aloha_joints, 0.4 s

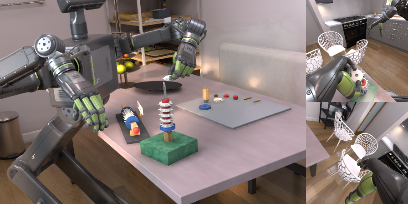R joints 94 111 -64 130 -95 85 -142, 299 -463 267, 0 0 -100, 94 -35 -1, 96, tips 15 -12 123, 21 106 124, 4 106 125, -13 107 122, -28 104 102. L joints 100 24 -86 91 128 -59 8, 402 -74 280, -49 -22 -84, -43 90 1, 20, tips 16 -22 107, 17 -70 108, 7 -45 64, -10 -42 58, -22 -41 52. Torso joints 333. Base. Camera 816 -1284 604, -35 89 -30, 93 35 -8
[1.752, 0.424, -1.509, 1.582, 2.227, -1.023, 0.132, 0.21, 0.016, -0.022, 0.107, 0.017, -0.070, 0.108, 0.007, -0.045, 0.064, -0.010, -0.042, 0.058, -0.022, -0.041, 0.052, 1.637, 1.942, -1.122, 2.264, -1.662, 1.476, -2.470, 1.00, 0.015, -0.012, 0.123, 0.021, 0.106, 0.124, 0.004, 0.106, 0.125, -0.013, 0.107, 0.122, -0.028, 0.104, 0.102, 0.333, 0.000, 0.000, 0.000]

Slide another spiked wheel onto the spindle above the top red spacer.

[1.775, 0.420, -1.542, 1.657, 2.214, -0.955, 0.191, 0.05, 0.016, -0.025, 0.105, 0.018, -0.064, 0.107, 0.007, -0.045, 0.064, -0.011, -0.043, 0.058, -0.021, -0.041, 0.052, 1.637, 1.941, -1.121, 2.264, -1.662, 1.477, -2.469, 1.00, 0.015, -0.012, 0.123, 0.021, 0.106, 0.124, 0.004, 0.106, 0.125, -0.013, 0.107, 0.122, -0.028, 0.104, 0.102, 0.333, 0.000, 0.000, 0.000]
